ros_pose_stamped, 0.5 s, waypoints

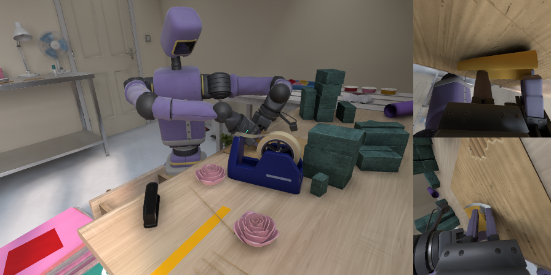R 320 276 185, -10 74 -67, 12 -66 -74, 13. L 252 269 176, -15 -39 -91, 94 -35 0, 0. Camera 1005 76 498, -93 3 -38, 5 100 -5
right_pose: {position: {x: 0.3205, y: 0.2763, z: 0.1845}, orientation: {x: -0.911, y: -0.076, z: 0.019, w: 0.405}}
right_gripper: {position: 0.0126}
left_pose: {position: {x: 0.2519, y: 0.2692, z: 0.1764}, orientation: {x: 0.802, y: 0.557, z: -0.178, w: 0.123}}
left_gripper: {position: 0.0000}

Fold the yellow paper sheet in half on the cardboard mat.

right_pose: {position: {x: 0.3207, y: 0.2757, z: 0.1847}, orientation: {x: -0.911, y: -0.076, z: 0.021, w: 0.404}}
right_gripper: {position: 0.0145}
left_pose: {position: {x: 0.2517, y: 0.2689, z: 0.1749}, orientation: {x: 0.802, y: 0.557, z: -0.178, w: 0.122}}
